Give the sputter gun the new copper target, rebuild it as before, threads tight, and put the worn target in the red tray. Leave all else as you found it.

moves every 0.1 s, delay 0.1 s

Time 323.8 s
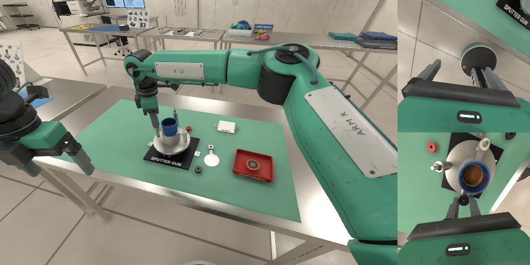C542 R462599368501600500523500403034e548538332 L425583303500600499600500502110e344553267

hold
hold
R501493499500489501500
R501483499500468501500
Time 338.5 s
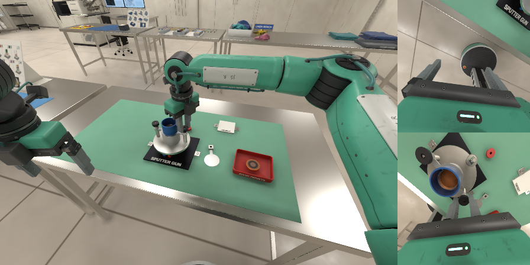C542 R489599360499600501576500564025e579543334 L425583303500600499600500502110e344553266

R502499497500557499500
R502500497499557499500
R501500497499557499500
R501500497499557499500
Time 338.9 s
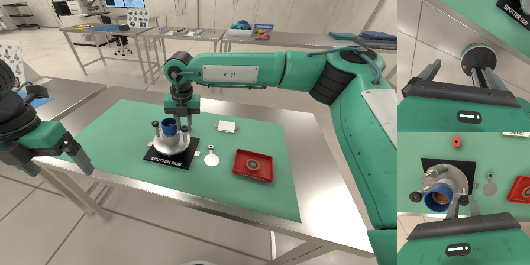C542 R489599360499600501599501486025e579539333 L425583303500600499600500502110e344553266

R501500497499557499500
R501500497499557499500
R501500497499555499500e494487497
R500500497499542499500
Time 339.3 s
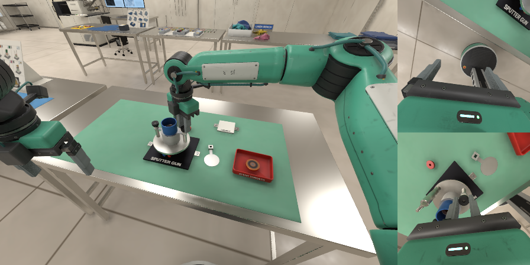C542 R489599360500600501557501418025e578535332 L425583303500600499600500502110e344553266

R500499497499527499510
R500499498499514500507
R501499499
hold
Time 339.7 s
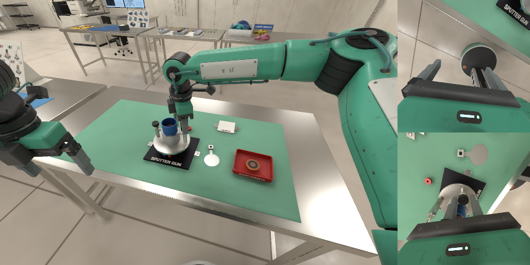C542 R489599360500600500524500403032e577531331 L425583303500600499600500502110e344553266

hold
hold
hold
R501499499500477500500
R501499499500454500500
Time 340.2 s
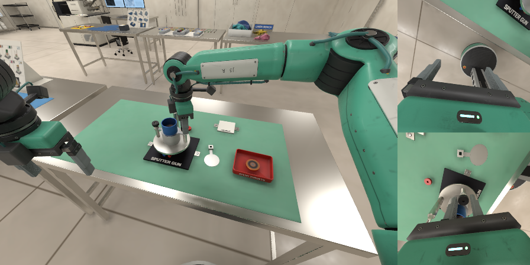C542 R489599360500600500527500404032e577532331 L425583303500600499600500502110e344553266

R501500499500445500500
R501499499501445501500
R501499499500444501500
R501499499500444501500
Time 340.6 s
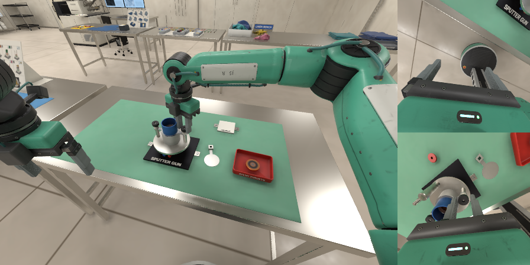C542 R489599360500600501588500452032e578538333 L425583303500600499600500502110e344553266

R500500499500444500500
R501499499501444500500
R501499499500444501500e499507502
R501499499500444501500
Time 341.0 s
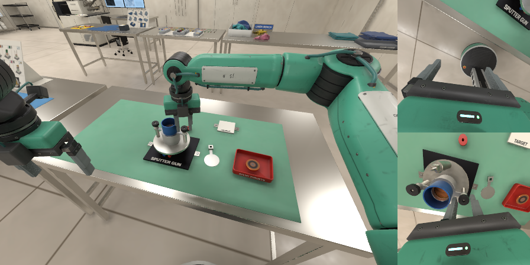C542 R489599360500600500598500522032e579541333 L425583303500600499600500502110e344553266

R501499499500444501500
R501499499500444500500
R501500499500444500500
R501499499500444501500
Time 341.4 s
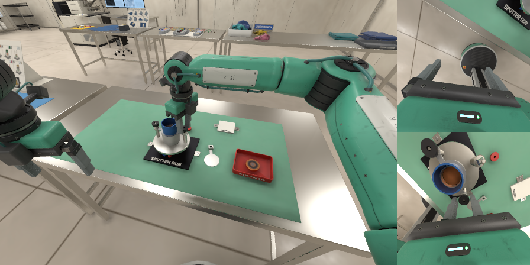C542 R489599360500600500541500591032e579545334 L425583303500600499600500502110e344553266

R501499499500445501500
R501499499500445501500
R501499499500444500500e498505501
R501499499500444500500
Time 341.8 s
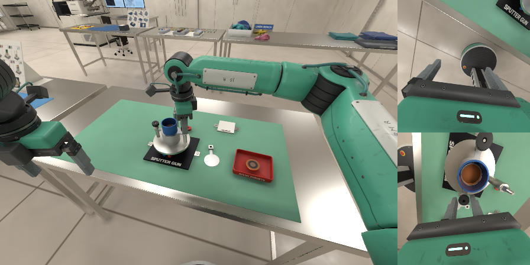C542 R489599360500600500462500593032e579548335 L425583303500600499600500502110e344553266

R501499499500444501500
R501500499500444501500
R501499499500444500500
R501499499500444500500
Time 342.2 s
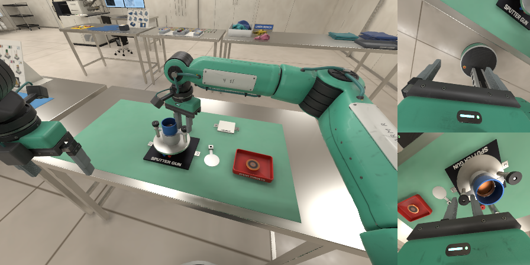C542 R489599360500600499410500545032e579550335 L425583303500600499600500502110e344553266

R501499499500444501500e498504501
R501499499500448501500
R501499499500467500500
hold
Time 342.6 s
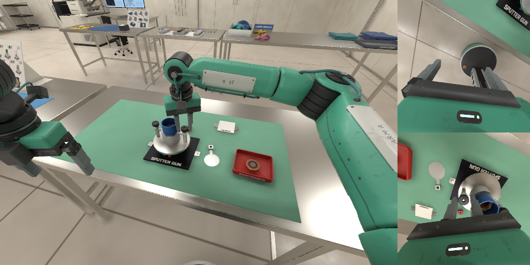C542 R489599360500600499406500467032e579552335 L425583303500600499600500502110e344553266

R501499499500498500500
R501499499500500500468
hold
hold
hold
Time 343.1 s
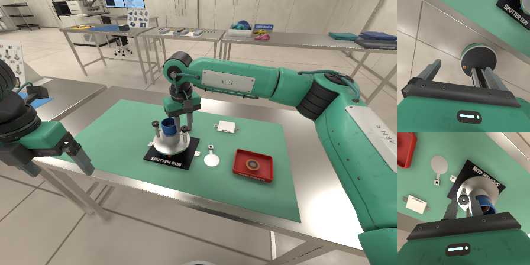C542 R489599360501600499410500457032e578553335 L425583303500600499600500502110e344553266

hold
hold
R501499499501504500500
R501499499501523500500
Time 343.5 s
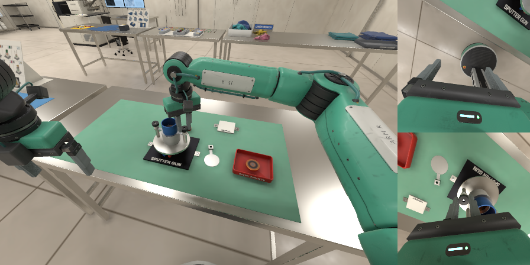C542 R489599360501600499410500457024e578552335 L425583303500600499600500502110e344553266

R501499499500544500500
R501499499500555500500
R501499499500557500500
R501499499500557500500e500493499
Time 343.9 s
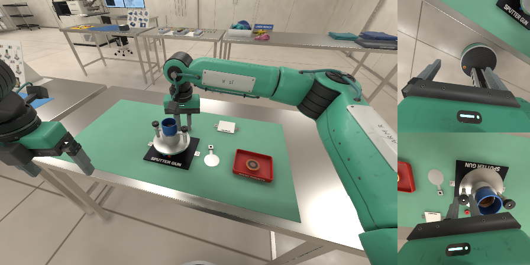C542 R489599360500600500400500509024e579552335 L425583303500600499600500502110e344553266

R501499499500557500500
R501499499500557499500
R501499499500557499500
R501499499500557500500
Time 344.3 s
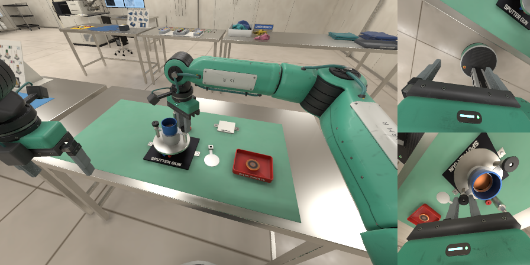C542 R489599360500600500448500586024e579548335 L425583303500600499600500502110e344553266

R501499499500557500500
R501499499500557500500
R501499499500557500500
R501499499500557500500e496490499
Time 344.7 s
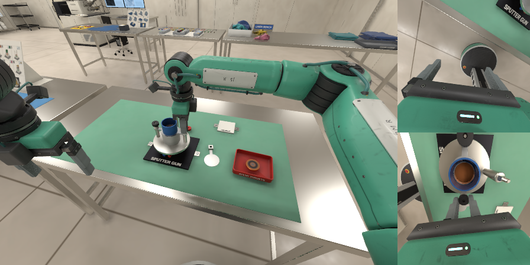C542 R489599360499600500518500598024e579546334 L425583303500600499600500502110e344553266

R501499499500557499500
R501499499500557499500
R501499499500557500500
R501499499500557500500
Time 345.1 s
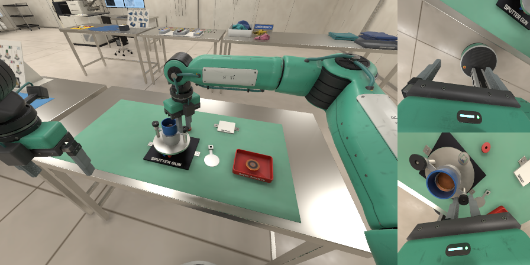C542 R489599360500600500585500552024e579542334 L425583303500600499600500502110e344553266

R501499499500557499500
R501499499500558499500
R501499499500557499500
R501499499500557499500e495488497
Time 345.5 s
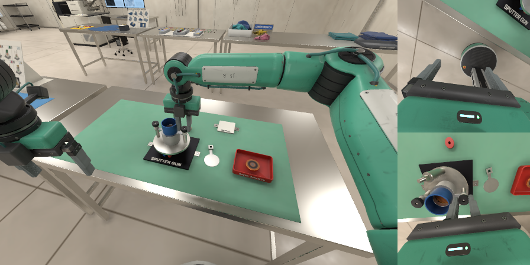C542 R489599360500600500596500472024e579539333 L425583303500600499600500502110e344553266

R501499499500555499500
R501499499500542499500
R501499499500527500510
R501499499500514500508
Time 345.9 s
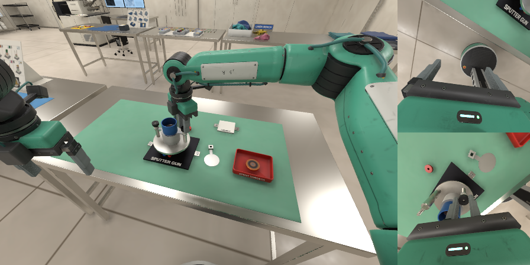C542 R489599360501600501547500412024e577534332 L425583303500600499600500502110e344553266

hold
hold
R502499499500496500500
R501499499500477500500
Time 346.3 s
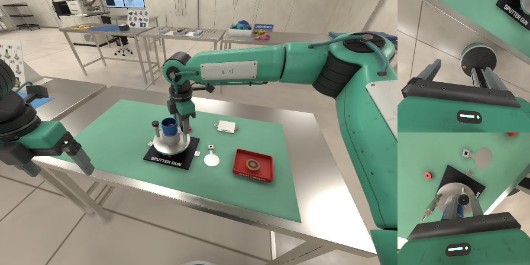C542 R489599360501600501540500409032e577533331 L425583303500600499600500502110e344553266

R501499499500457501500
R501500499500446501500
R501500499500444500500
R501499499500444500500
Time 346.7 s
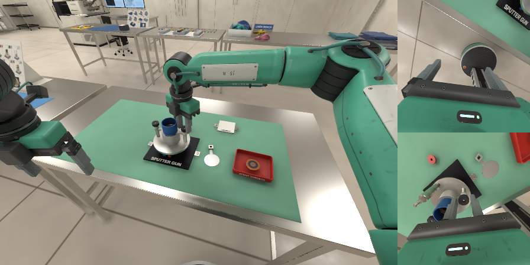C542 R489599360500600501580500441032e578537332 L425583303500600499600500502110e344553266

R500499499500444501500e500508502
R501499499500444501500
R501499499500444500500
R501499499500444500500
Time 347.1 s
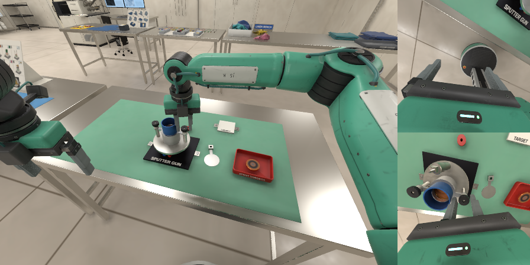C542 R489599360500600500598500518032e579540333 L425583303500600499600500502110e344553266

R501499499500444501500
R501499499500445501500
R501500499500445501500
R501499499500444501500
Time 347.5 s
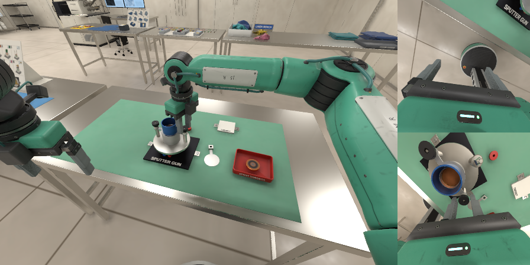C542 R489599360500600500554500584032e579545334 L425583303500600499600500502110e344553266

R501499499500444500500e499505501
R501499499501444500500
R501499499500444501500
R501499499500444501500
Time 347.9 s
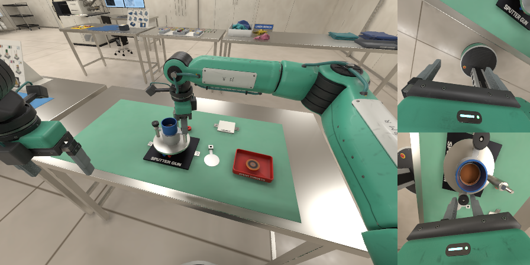C542 R489599360500600500475500597032e579547335 L425583303500600499600500502110e344553266

R501499499500444500500
R501499498500444500500
R501499499500445500500
R501499499500445501500e498504501
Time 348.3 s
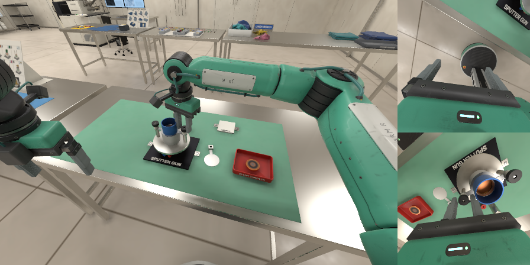C542 R489599360500600499412500548032e579550335 L425583303500600499600500502110e344553266

R501500499500444501500
R501500499500444500500
R501499499500448500500
R501499499500467500500
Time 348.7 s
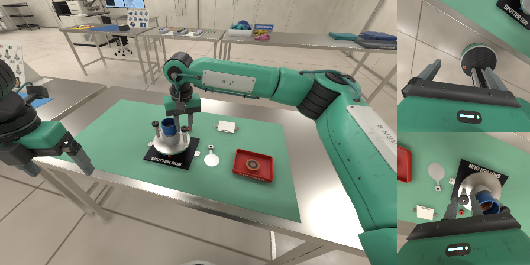C542 R489599360500600500408500460032e578553336 L425583303500600499600500502110e344553266

R502499499500487500500
hold
R501499499500500500468
hold
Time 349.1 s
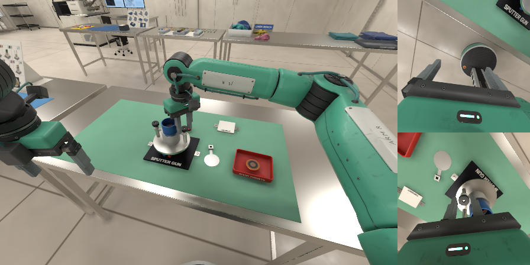C542 R489599360501600499418500442032e579553336 L425583303500600499600500502110e344553266

hold
hold
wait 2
R501499499500523500504
R501499499501545500500
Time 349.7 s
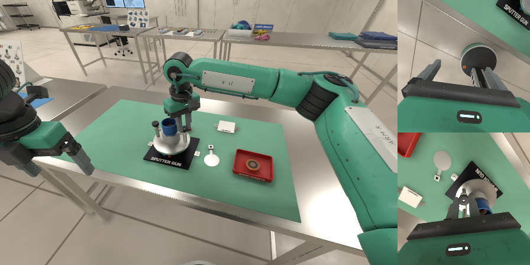C542 R489599360501600499416500445023e578553336 L425583303500600499600500502110e344553266

R501499499501554500500
R501499499500554500500e500492499
R501499499500554500500
R501499499500554499500
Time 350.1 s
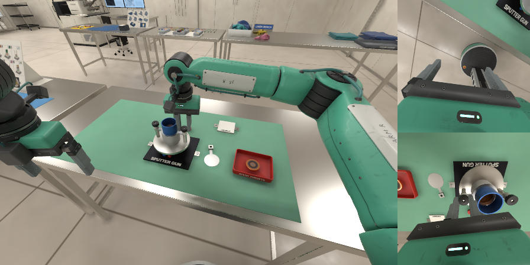C542 R489599360500600500402500520024e579551335 L425583303500600499600500502110e344553266

R501499499500555499500
R501499499500555499500
R501499499500555500500
R501499499500554500500
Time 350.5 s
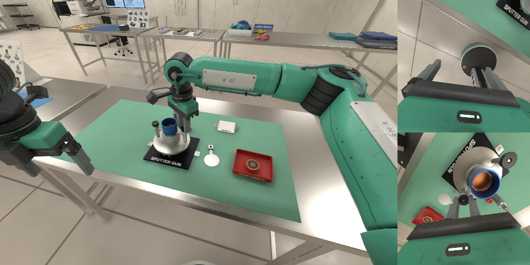C542 R489599360500600500446500584024e579549335 L425583303500600499600500502110e344553266

R501499499500554500500
R501499499500555500500
R501499499500555499500
R501499499500555499500
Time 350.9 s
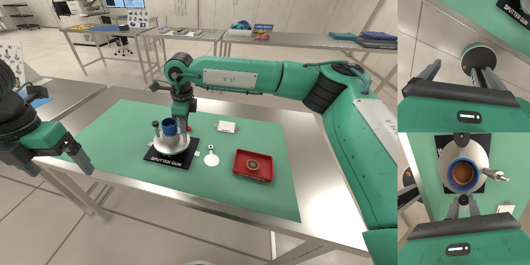C542 R489599360499600500532500595024e579546334 L425583303500600499600500502110e344553266

R501499499500555500500
R501499499500554500500e499490498
R501499499500554500500
R501499499500555499500
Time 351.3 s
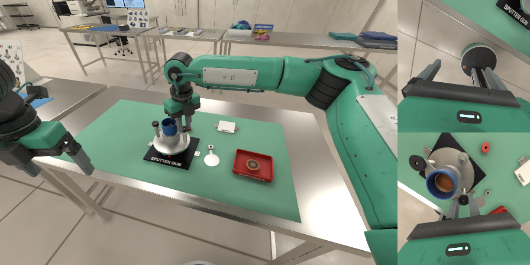C542 R489599360499600500590500543024e579542334 L425583303500600499600500502110e344553266

R501499499500555499500
R501499499500554499500
R501499499500554499500
R501499499500554499500
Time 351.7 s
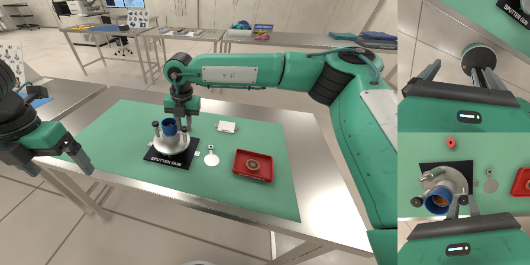C542 R489599360500600500594500466024e578539333 L425583303500600499600500502110e344553266

R501499499500549499500
R501499499500544499500
R501499499500543500500
R501499499500540500500
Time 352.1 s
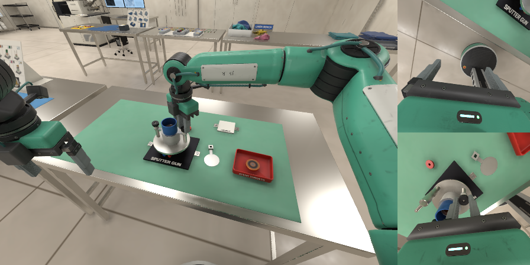C542 R489599360501600500559500419024e578536332 L425583303500600499600500502110e344553266

R501499499500526500500
R501499499500510500504
hold
R501499499500501500500
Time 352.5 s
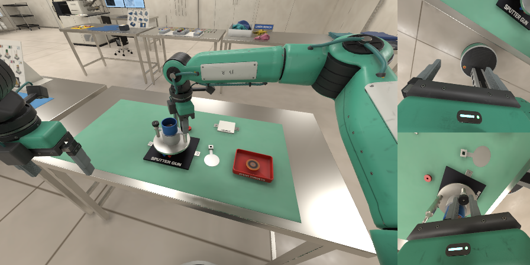C542 R489599360500600500533500406025e577534332 L425583303500600499600500502110e344553266

hold
hold
R502499499500501500510
R502499499500501500507
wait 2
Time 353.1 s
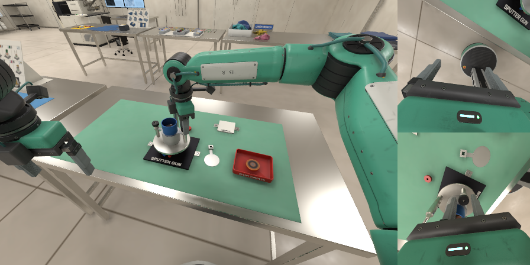C542 R489599360501600500532500405032e577534332 L425583303500600499600500502110e344553266

R501494499500499500500
R501486499500498500500
R508483500500490500510
R521487503500479500500
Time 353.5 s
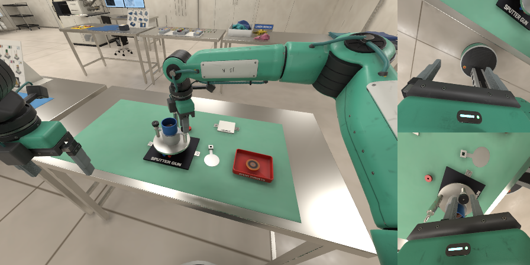C542 R489597360501600500533500406032e577533331 L425583303500600499600500502110e344553266

R533499505500470501500
R540513507500467501500e534513497
R541526506500467500500
R537533505500468500500
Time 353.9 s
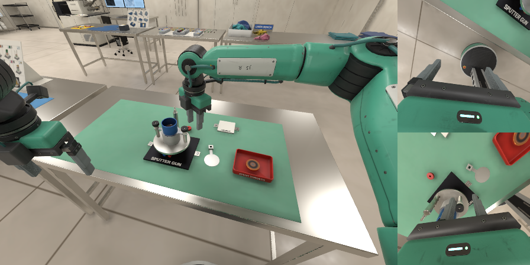C542 R503598363500600500571500429042e592537329 L425583303500600499600500502110e344553266

R529539504500468500500
R521543503500467500500
R513541501500467500500
R507532500500467501500
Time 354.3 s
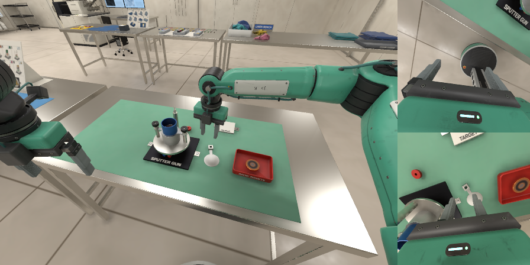C542 R513613365500600500593500464042e599546329 L425583303500600499600500502110e344553266

R502520499500475501500
R501508499501488500500
hold
hold
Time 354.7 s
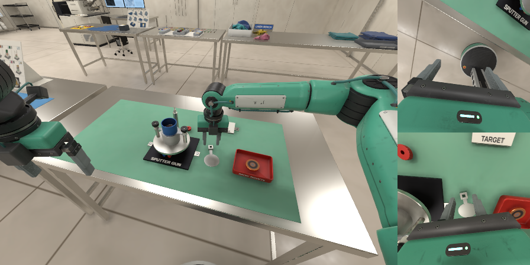C542 R515623365500600500600500498042e600552329 L425583303500600499600500502110e344553266

R501499499500500500500
R501499499
hold
R501502498
R501507498500499500500
R501511498
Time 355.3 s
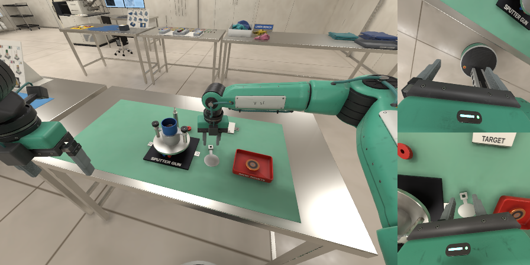C542 R515624365500600501600500499042e600552330 L425583303500600499600500502110e344553266

R501513499500499500500
R501512499
R501508499e498502501
R500504499
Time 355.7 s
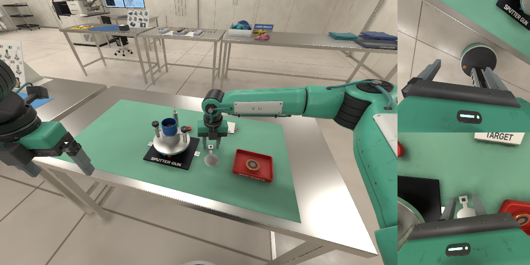C542 R515629364500600500600500500042e600555330 L425583303500600499600500502110e344553266

hold
hold
R501499499500500501460
R501499499500500501460
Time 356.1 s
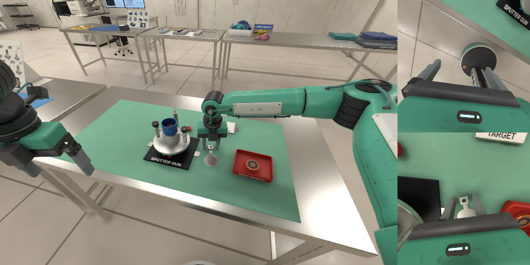C542 R515630364500600500600500500029e600555330 L425583303500600499600500502110e344553266

R502499499500500500471
hold
hold
hold
R500487499500501500500
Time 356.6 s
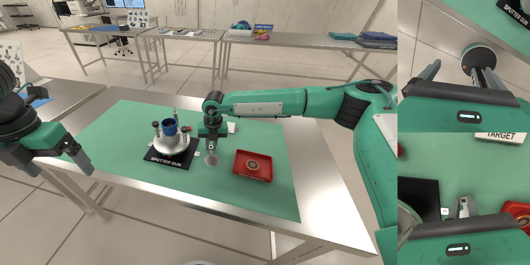C542 R515630364500600500600500500019e600555330 L425583303500600499600500502110e344553266

R499474500500502500500
R496459501500504500500
R492450502500506500500
R485446505500506500500
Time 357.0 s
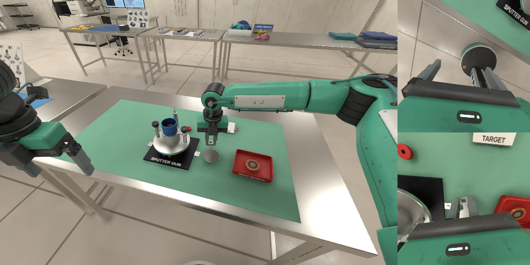C542 R514617365500600500600500496019e599548329 L425583303500600499600500502110e344553266

R479448508500506500500
R473451511500506500500
R468455513500507500500
R463460514500507500500e456480504
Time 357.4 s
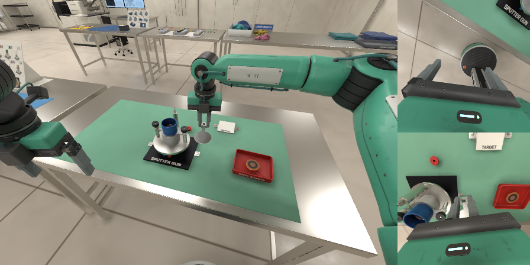C542 R504596369500600500599500487019e587538331 L425583303500600499600500502110e344553266

R459464515501506500500
R456471516501506500500
R457481516501506501500
R470497512500505501500
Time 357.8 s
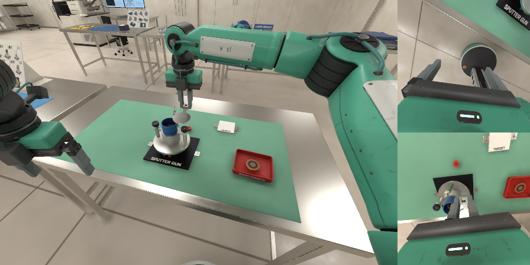C542 R486582376500600500597500477019e566533332 L425583303500600499600500502110e344553266

R485509507500504500500
R496510502
hold
hold
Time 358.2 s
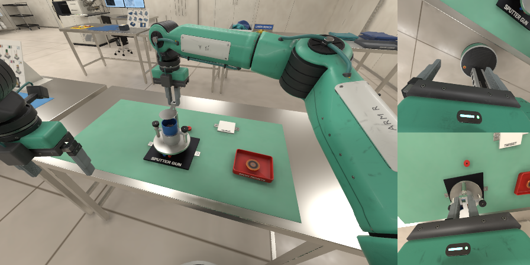C542 R479585379500600500596500473019e561534333 L425583303500600499600500502110e344553266

hold
R501499499
hold
R502500498
